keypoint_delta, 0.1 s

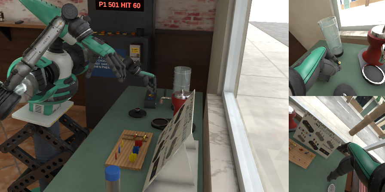R -125 263 858, 0 100 0, 99 0 -16, 96, tips 15 -12 123, 21 106 124, 4 106 125, -13 107 122, -28 104 102. L 63 527 1444, 30 91 -29, -85 12 -52, 0, tips 15 -36 124, 16 -54 126, 6 -44 65, -10 -43 57, -22 -41 52. Base. Camera 669, 1 36 93, 100 -2 0

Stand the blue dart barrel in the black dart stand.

R500500500500500499500500499t500500500 L487510575521479468519481472t501493498i501508497m500500501r500500500l500500501 B500500500
